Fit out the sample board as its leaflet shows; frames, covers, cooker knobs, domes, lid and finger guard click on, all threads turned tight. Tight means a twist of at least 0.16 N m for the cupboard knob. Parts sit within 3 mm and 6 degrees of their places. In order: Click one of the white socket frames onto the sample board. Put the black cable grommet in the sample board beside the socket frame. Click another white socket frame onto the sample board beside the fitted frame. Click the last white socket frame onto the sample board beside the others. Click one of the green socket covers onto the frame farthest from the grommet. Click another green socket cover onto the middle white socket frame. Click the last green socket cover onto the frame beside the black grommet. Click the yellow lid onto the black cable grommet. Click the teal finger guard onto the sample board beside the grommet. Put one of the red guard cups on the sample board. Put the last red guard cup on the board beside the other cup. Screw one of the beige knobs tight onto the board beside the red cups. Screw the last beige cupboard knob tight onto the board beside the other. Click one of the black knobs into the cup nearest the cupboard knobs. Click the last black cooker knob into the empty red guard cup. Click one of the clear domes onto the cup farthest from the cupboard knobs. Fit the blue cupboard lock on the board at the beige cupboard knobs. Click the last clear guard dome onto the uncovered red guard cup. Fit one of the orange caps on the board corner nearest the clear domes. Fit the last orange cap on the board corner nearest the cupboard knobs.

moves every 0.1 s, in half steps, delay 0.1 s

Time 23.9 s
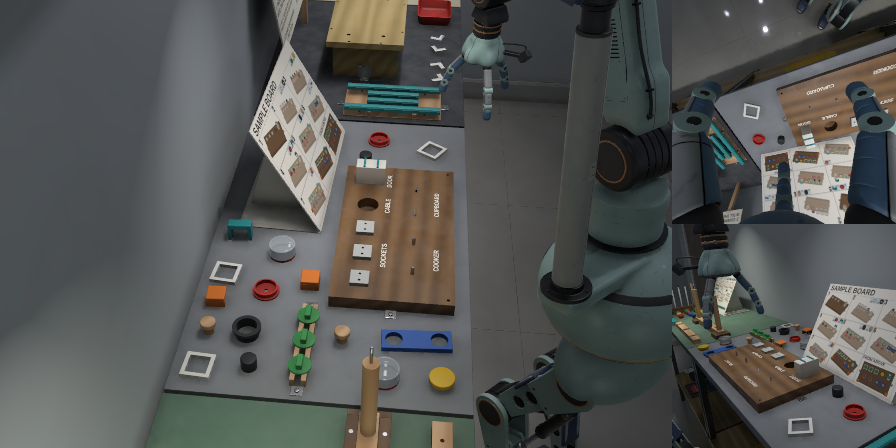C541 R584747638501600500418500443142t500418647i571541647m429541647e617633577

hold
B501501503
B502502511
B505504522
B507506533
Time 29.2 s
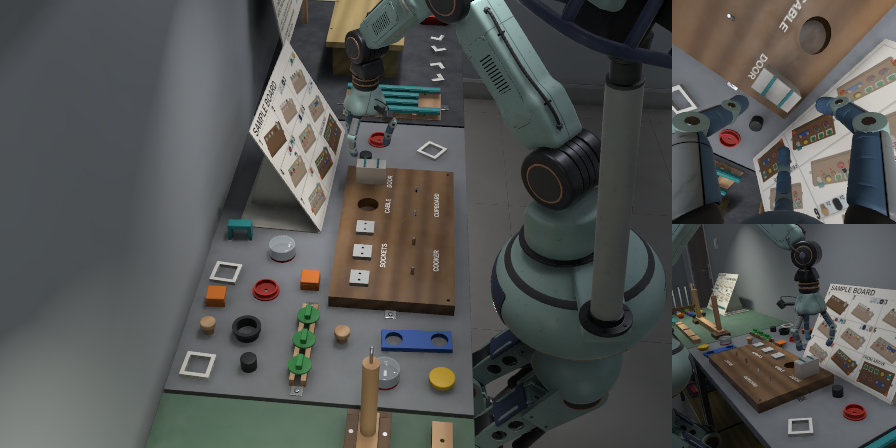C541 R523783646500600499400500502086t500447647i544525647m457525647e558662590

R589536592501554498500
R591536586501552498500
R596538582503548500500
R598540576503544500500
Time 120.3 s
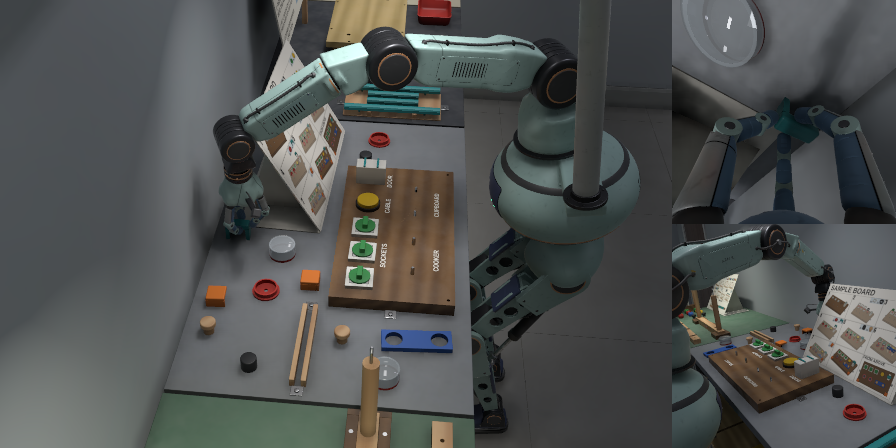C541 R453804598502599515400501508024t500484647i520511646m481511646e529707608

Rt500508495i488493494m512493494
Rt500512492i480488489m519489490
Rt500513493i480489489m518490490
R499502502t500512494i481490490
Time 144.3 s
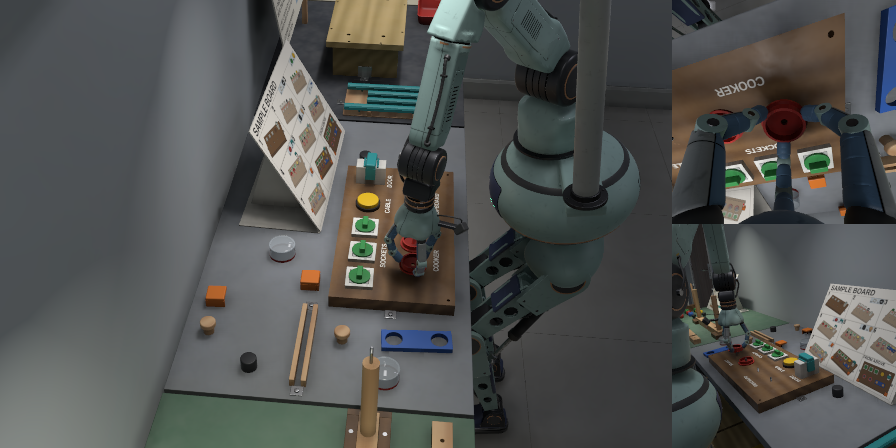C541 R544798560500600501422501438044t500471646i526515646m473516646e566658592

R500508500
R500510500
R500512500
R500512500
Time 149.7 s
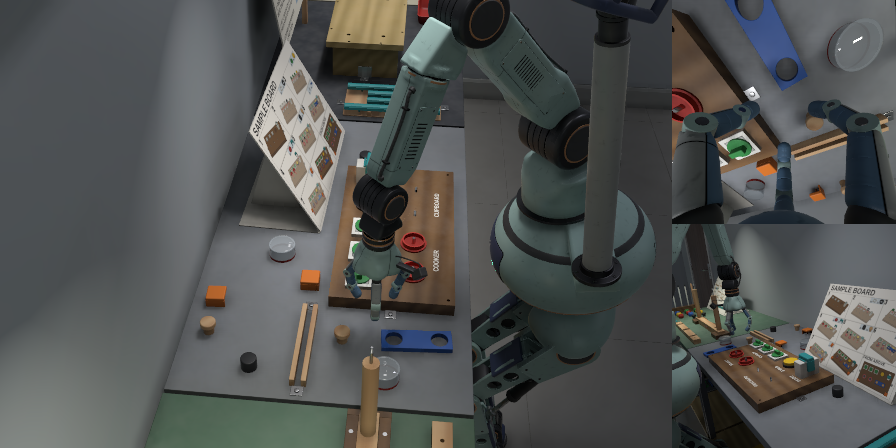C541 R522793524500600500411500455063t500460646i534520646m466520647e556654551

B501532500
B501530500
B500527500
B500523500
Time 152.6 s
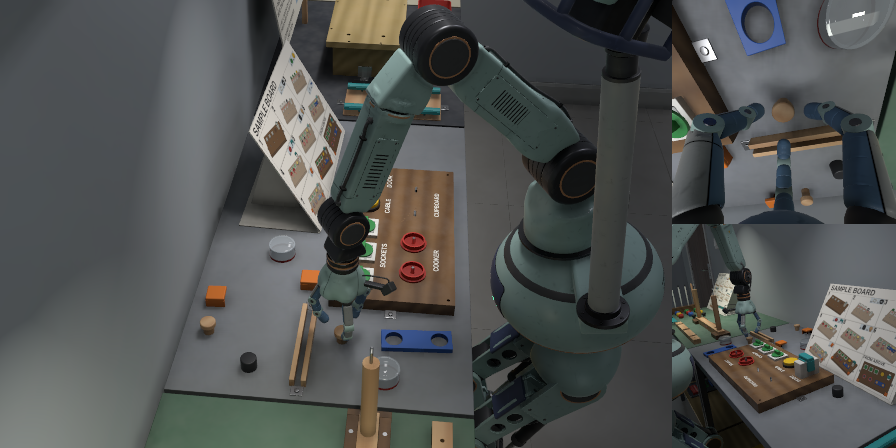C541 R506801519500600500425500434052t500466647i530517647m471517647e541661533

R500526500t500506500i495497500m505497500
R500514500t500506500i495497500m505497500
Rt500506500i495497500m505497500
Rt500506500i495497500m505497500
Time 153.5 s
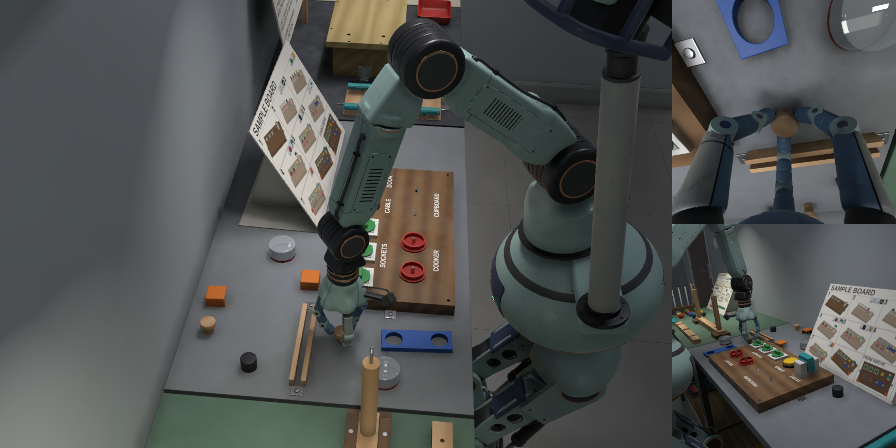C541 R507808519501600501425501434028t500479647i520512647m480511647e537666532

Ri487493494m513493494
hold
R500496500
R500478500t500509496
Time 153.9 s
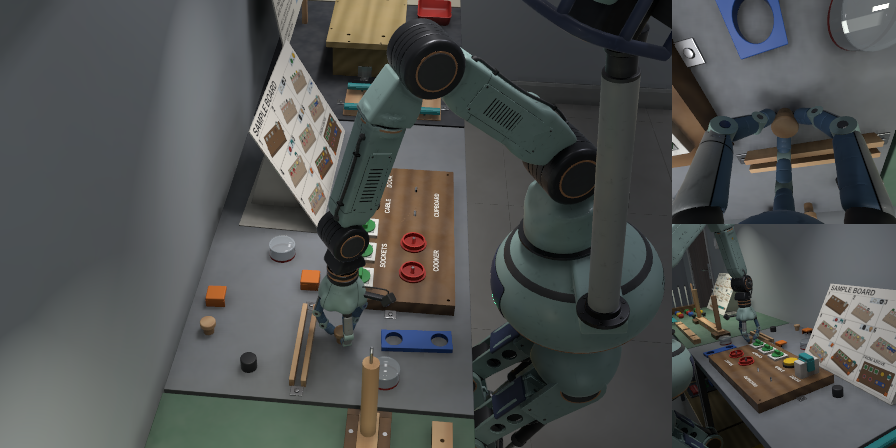C541 R507808519501600501425501434026t500480646i519511646m481511647e537666532

R502456504
R507430520500496500500
R515418544500488500500
R524438578500480500500
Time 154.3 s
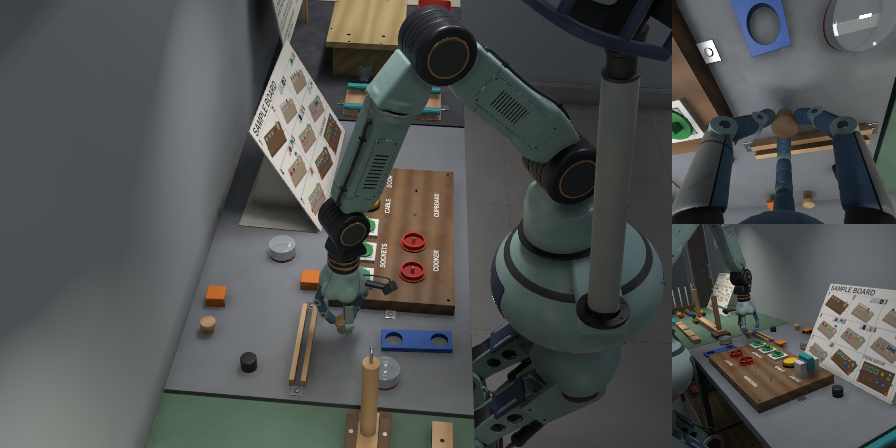C541 R507802520501600501426501433026t500480646i519511646m481511647e543659535

R533468605500474500500
R538486619501470498500
R540494620501466498500
R545496619501464498500
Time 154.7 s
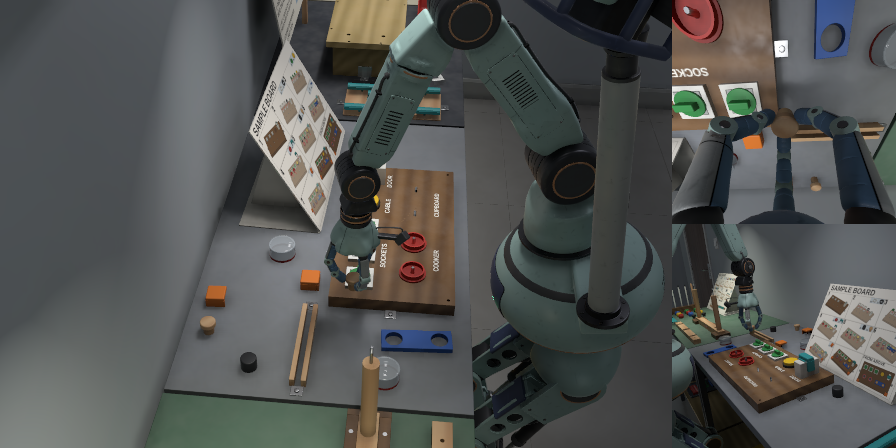C541 R514790542500600500439500420026t500480646i519511646m481511647e553650546

R548496619501462498500
R554496618503462500500
R559496615503462500500
R566496612503462500500
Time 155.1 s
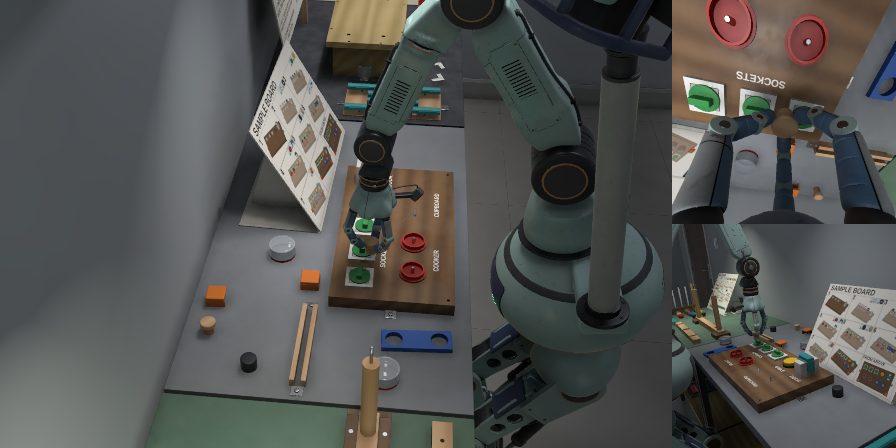C541 R524789567501600500464500407026t500480646i519511646m481511647e558647557

R568496612503462500500
R571498609501464498500
R572504604501468498500
R567514593503474500500
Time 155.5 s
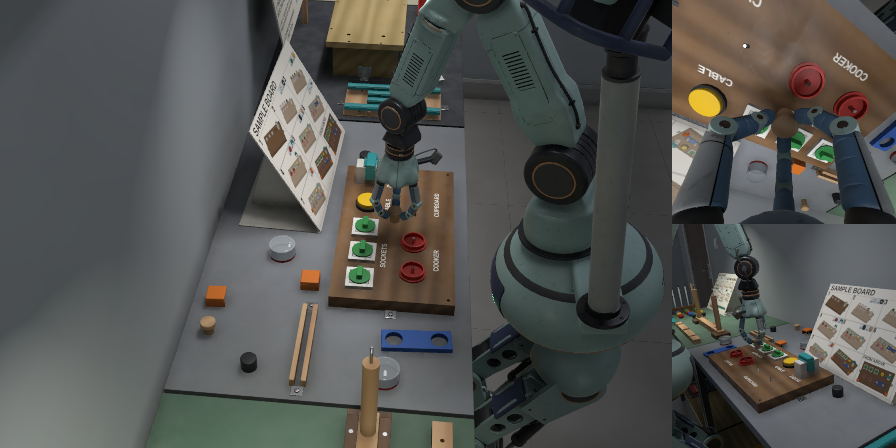C541 R538788590500600499491499400026t500480646i519511646m481511647e565646568

R555524577503480500500
R534534548502488497500
R514536521502494497500
R504526505
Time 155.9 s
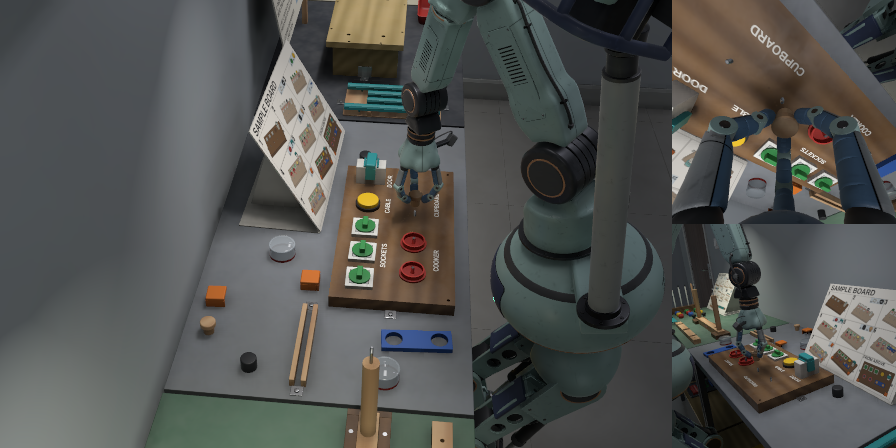C541 R549792606500600499506499400026t500480646i519511646m481511647e565649579

R502512501
R502506501
R500504500
hold
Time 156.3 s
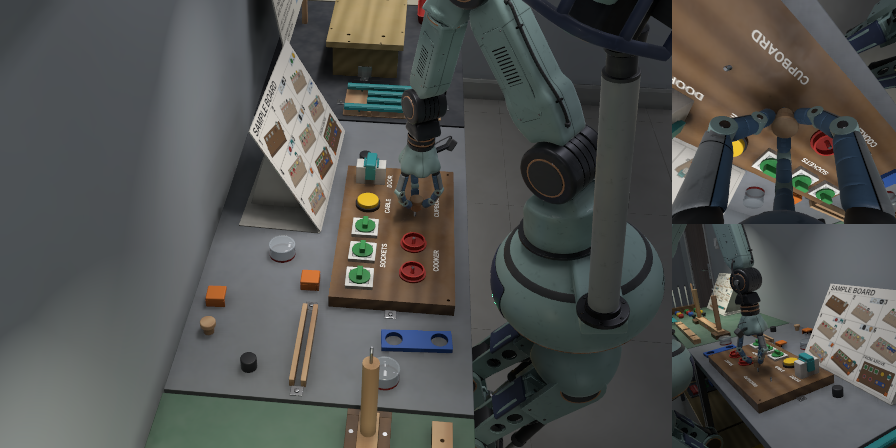C541 R550796607501600500507500400026t500480646i519511646m481511647e563651581

hold
hold
R500502500
R500504500
R499508502500500503500
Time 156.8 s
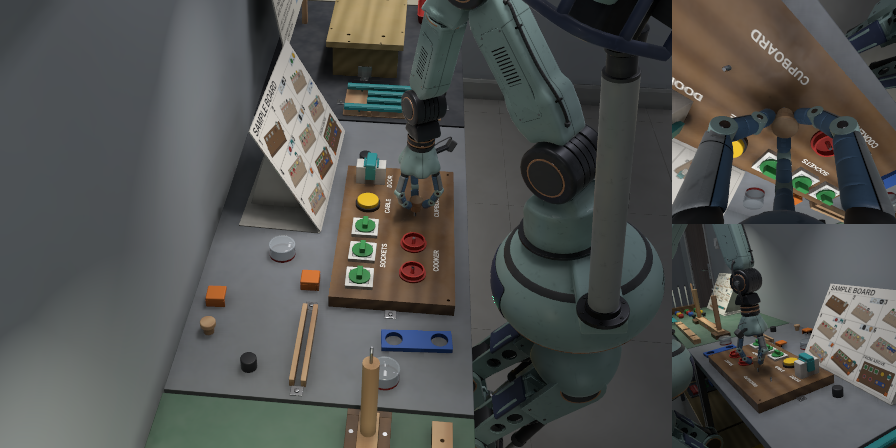C541 R550796607501600500507500400026t500480646i519511646m481511647e563651582

R499510502
R500510500500500500500
R501512498
R500512500
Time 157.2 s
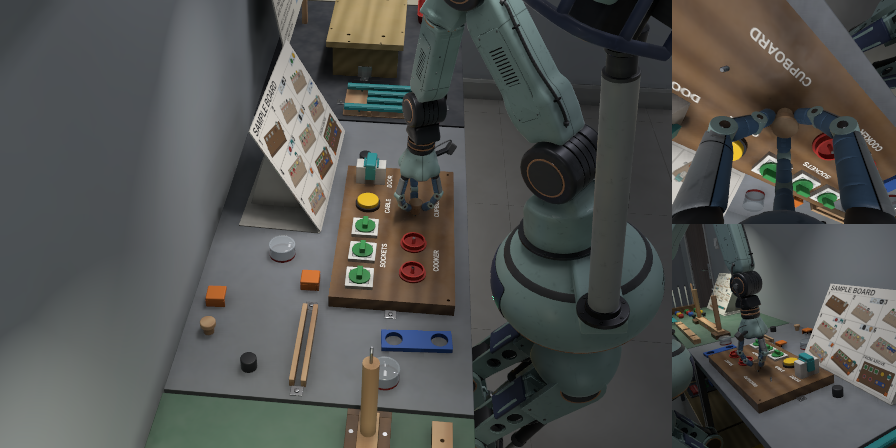C541 R550798607500600500507500400026t500480646i519511646m481511647e562653583

R500510500
R500510500
R500512500
R500498500
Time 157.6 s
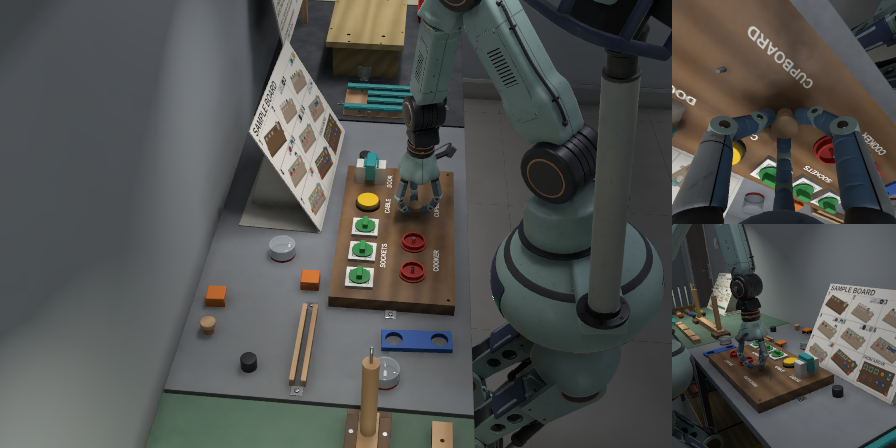C541 R550800607500600500507500400026t500480646i519511646m481511646e560654584

hold
hold
R500500500
hold
hold
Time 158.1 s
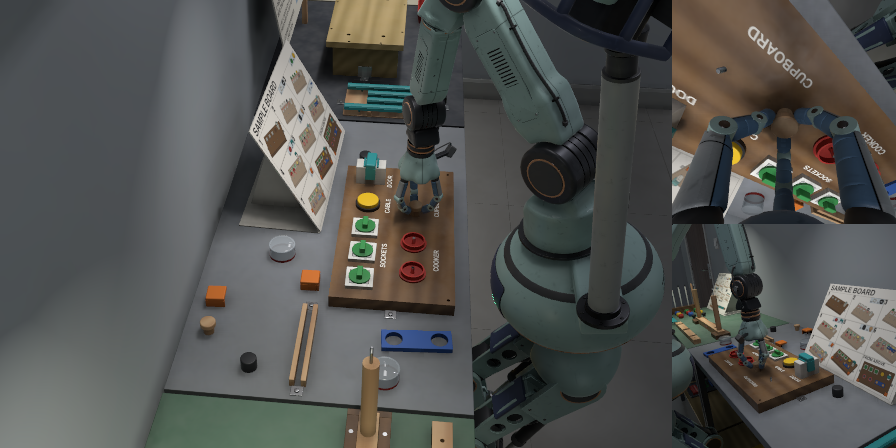C541 R550800607500600500507500400026t500480646i519511646m481511646e560654584

R500500497500550500500t500515493i481489489m520489489
R500500497500600500500t500521490i474485484m526485484
R500500497500616500500t500521489i473486483
R500500497499618502500m525485484
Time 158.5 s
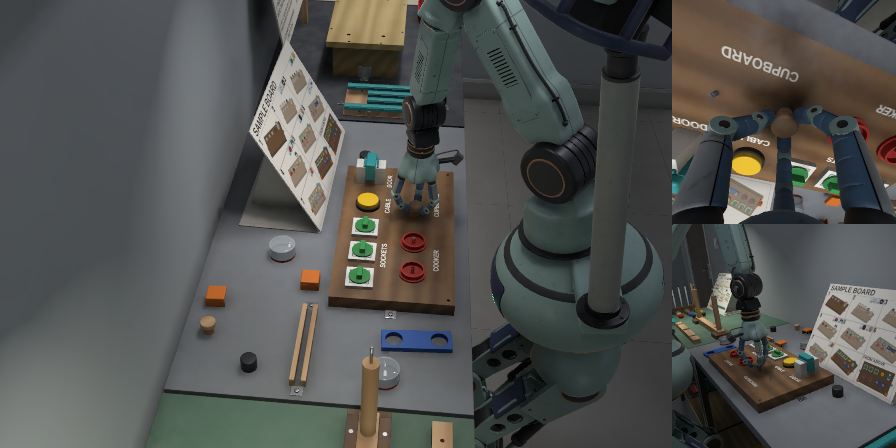C541 R550800607500600500461500408025t500480646i519510646m482510646e560654584

R500500497499620502500
R498500499500620500500i474487484
R498500499498620499500
R498500499499620502500
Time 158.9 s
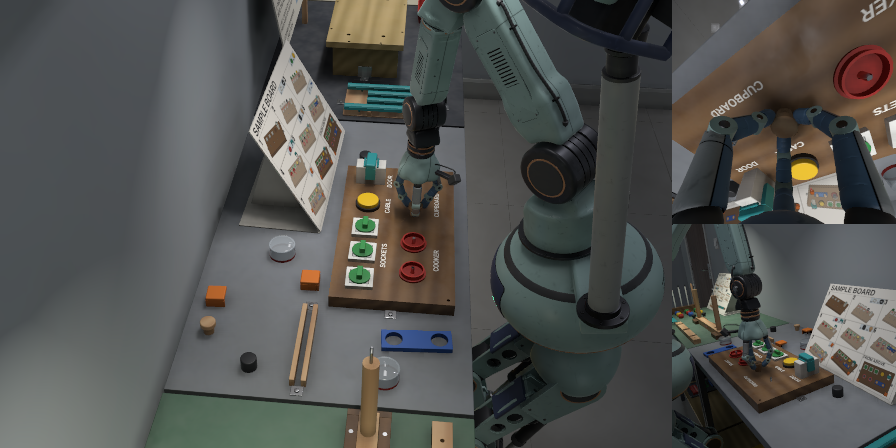C541 R550800606501600501404501473025t500480646i518510646m482510646e560654584

R498500499499620502500
R498500499499620502500
R498500499500618500500
R497500500500618500500
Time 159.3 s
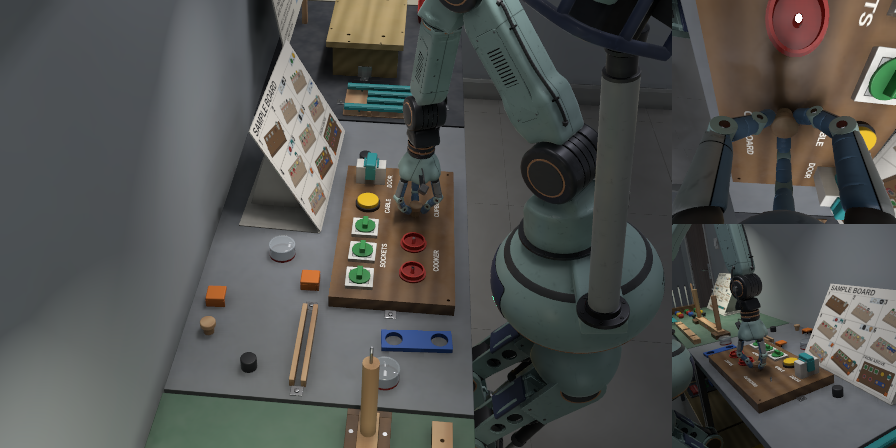C541 R550800606500600500420500559025t500481646i518510646m482510646e560654584

R497500500499618502500
R499500502499618502500
R500500500500620500500
R500500500500620500500
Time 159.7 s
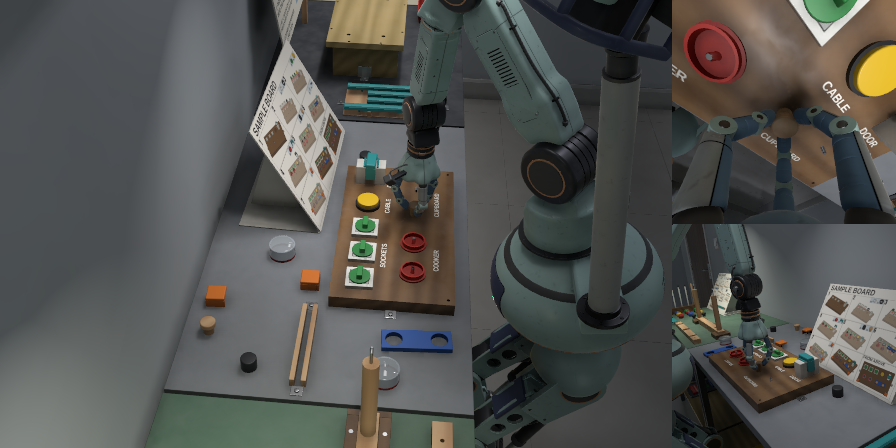C541 R550800606501600500495500600025t500481646i518510646m482510646e560654584

R500500500500620500500
R500500500500620500500
R500500500502620501500
R500500500502620501500
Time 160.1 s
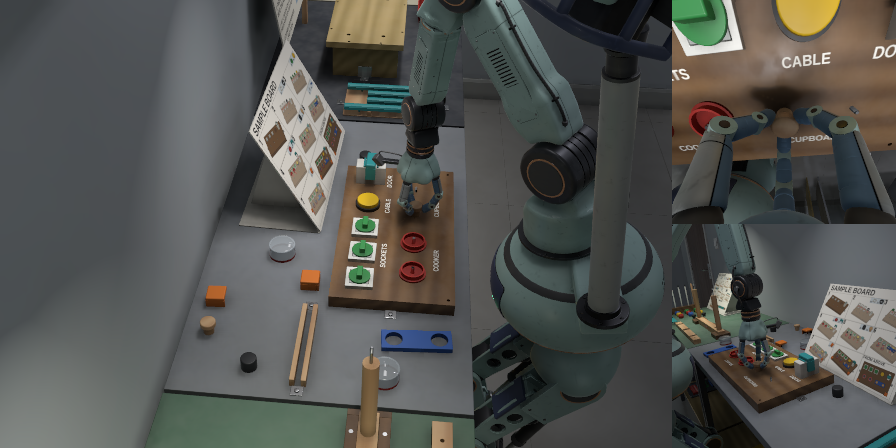C541 R550800606501600500575500566025t500481646i518510646m482510646e560654584

R500500500499620502500
R502500501499620502500
R501500498500620500500
R501500498500620500500
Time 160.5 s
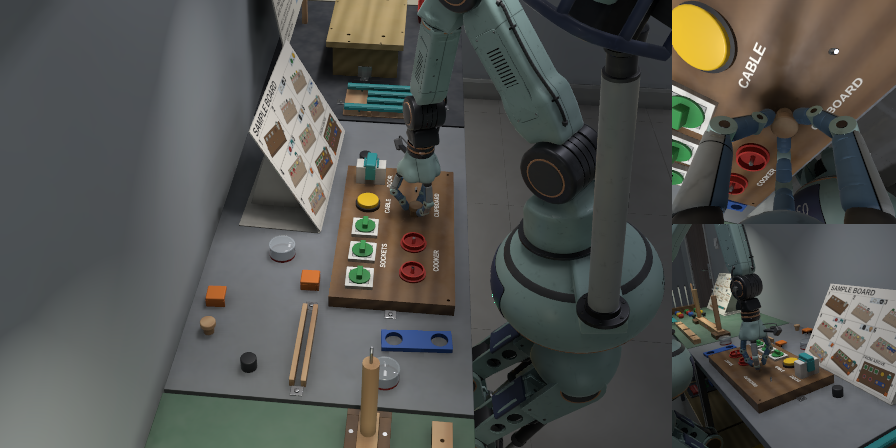C541 R550800606500600500600500493025t500480646i518510646m482510646e560654584

R501502498500620500500
R501502498500610500500
R501500498500570500500
R501500498498526499500i473488484m525484484
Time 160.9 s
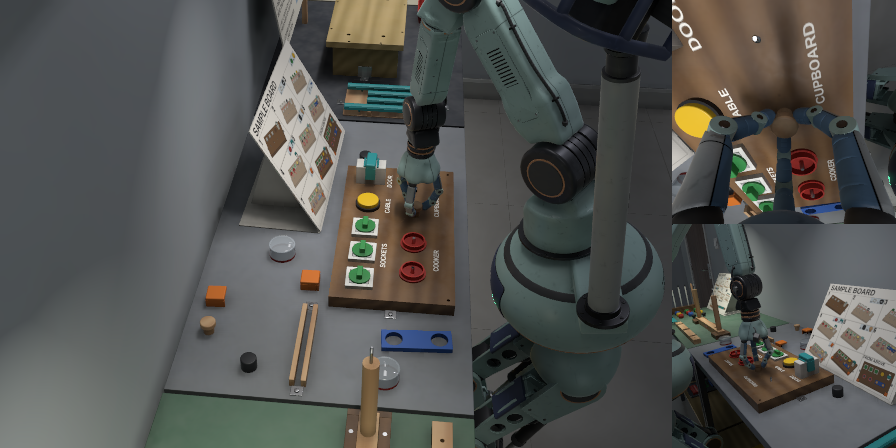C541 R550800607500600500554500416025t500480646i518510646m482510646e560654584

hold
hold
R500500497500498500500t500516493i479490489m520488489
R500500497500496500500t500506498i493496497m507496497
R501502498500494500500t500499500i501500500m499501500
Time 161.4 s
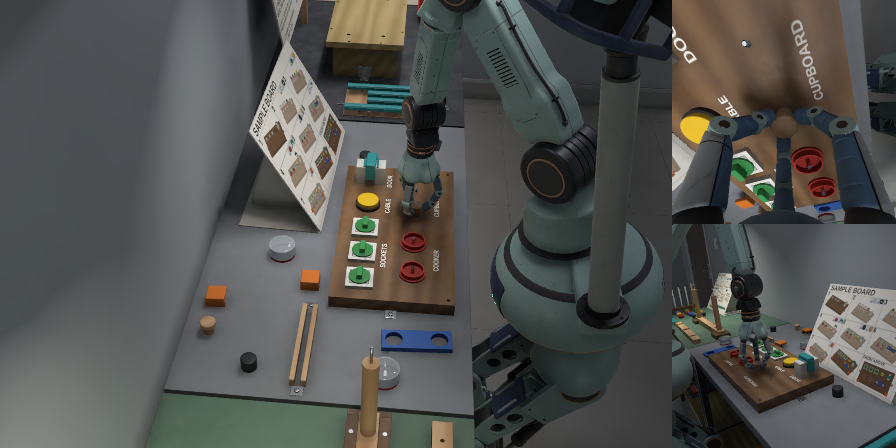C541 R550800607500600500549500413025t500480646i518510646m482510646e560654584

R501502498500486500500t500497500i503502500m497502500
R500502497500446500500t500496500i504502500m496503500
R498500499500404500500t500495500i505503500m496503500
R500500500500386500500t500495499i503502500
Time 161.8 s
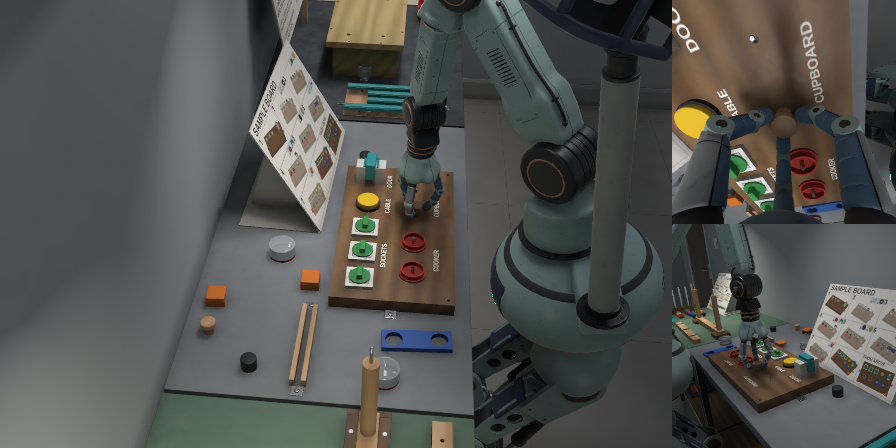C541 R550800606500600500565500424032t500476647i521512646m479512646e560654584

R500500500500380500500t500497500m499501500
R500500500500380500500t500499500
R500500500500380500500
R500500500502380501500
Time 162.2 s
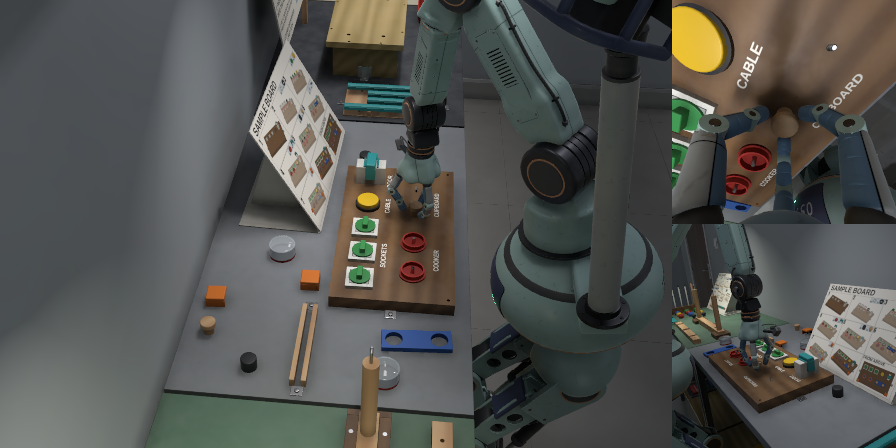C541 R550800606500600500599500490039t500472646i524514646m476514647e560654584

R500500500502382501500
R500500500500380500500
R499500502501380498500
R499500502501380498500
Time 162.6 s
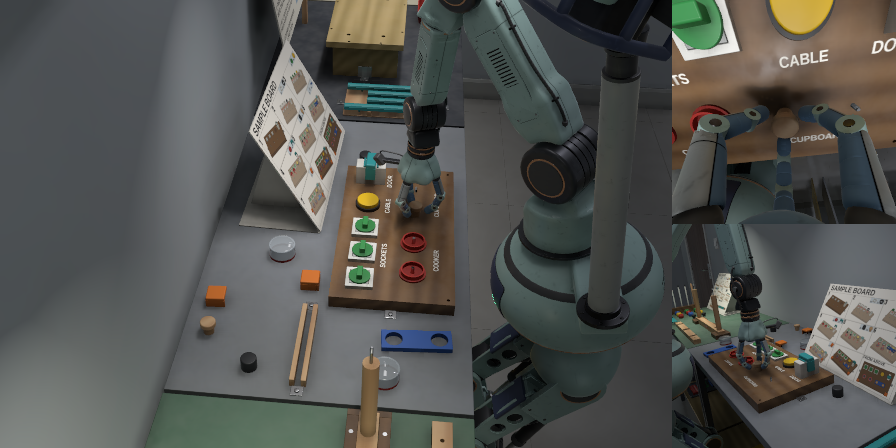C541 R550800606500600500562500578039t500472646i524514646m476514647e560654584

R500500500500382500500
R501500498500382500500
R500500500500380500500
R500500500500380500500
